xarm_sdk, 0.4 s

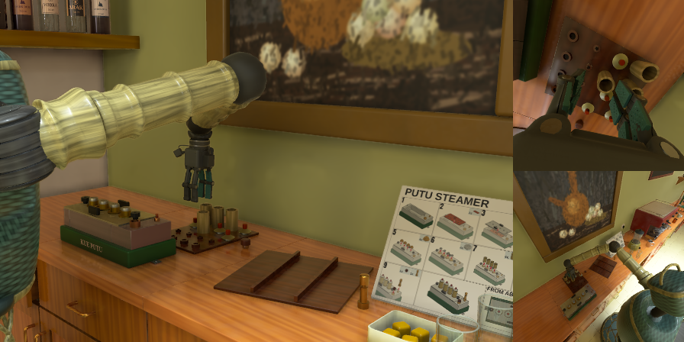R 794 145 134, -4 2 -100, 99 16 -3, 54. Base. Camera -324 -1175 536, 71 68 -19, 69 -72 1
arm.set_servo_cartesian([794.1, 145.4, 133.6, -178.2, -1.7, 99.2])
arm.set_gripper_position(411)
base.move(0.0, 0.0, 0.0)

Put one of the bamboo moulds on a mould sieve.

arm.set_servo_cartesian([812.1, 143.8, 112.5, -179.4, -0.1, 91.2])
